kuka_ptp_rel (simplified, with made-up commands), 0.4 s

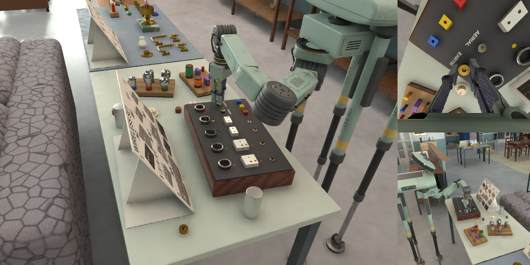R joints -43 96 71 137 72 99 140, 504 -136 101, 1 1 -100, 83 56 1, 22. Torso joints 615. Base. Camera 966 831 727, -29 -75 -60, -94 34 3

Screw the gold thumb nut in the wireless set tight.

PTP_REL {A1 0.02, A2 -0.08, A3 0.02, A4 -0.17, A5 -0.21, A6 0.04, A7 0.06}
GRIP(37.3)
